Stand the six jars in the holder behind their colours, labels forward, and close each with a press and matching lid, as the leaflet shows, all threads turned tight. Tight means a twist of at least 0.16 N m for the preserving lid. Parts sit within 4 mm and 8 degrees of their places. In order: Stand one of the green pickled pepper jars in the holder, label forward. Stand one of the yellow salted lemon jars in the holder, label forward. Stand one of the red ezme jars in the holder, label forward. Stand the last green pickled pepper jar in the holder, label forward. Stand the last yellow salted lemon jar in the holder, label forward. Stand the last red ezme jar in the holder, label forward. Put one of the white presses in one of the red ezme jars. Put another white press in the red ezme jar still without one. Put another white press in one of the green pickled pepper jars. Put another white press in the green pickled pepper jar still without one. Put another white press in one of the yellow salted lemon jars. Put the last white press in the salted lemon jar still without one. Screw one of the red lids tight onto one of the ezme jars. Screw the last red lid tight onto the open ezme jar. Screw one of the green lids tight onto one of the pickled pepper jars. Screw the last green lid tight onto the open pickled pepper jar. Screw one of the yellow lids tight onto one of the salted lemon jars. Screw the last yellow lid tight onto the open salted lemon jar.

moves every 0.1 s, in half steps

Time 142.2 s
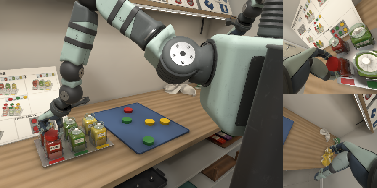C519 R601520476501600500495501600081t513490603i518589604m503590605r489590602e657457416 L429595406500600499592500461044t512489604i520433605m504432605r491464547e468480400

L506502498504594499500
L505502496502602499500e467546472
L505502496502606499500t502482498m501509498
L505502496502610499500
L505502496502612499500
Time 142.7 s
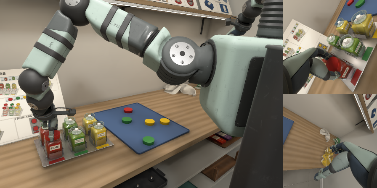C519 R601520477501600499495501600081t513490603i518589604m503590605r489590602e657458416 L429595406499600499520500402044t512490604i520433605m505433605r491464547e460490392

L505502496502612499500
L505502496501610498500e476554467
L505502496501610498500
L503502495502610499500
L503502495502612499500
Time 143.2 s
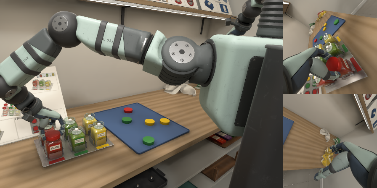C519 R601520476501600500495500600081t513490603i518589604m503590605r489590602e657458416 L429595405500600500426500432044t512490605i520433605m505433605r491464547e454504386

L503502495500612500500
L501502496500608500500e496538509
L501502496499572498500
L503502497501528498500
hold
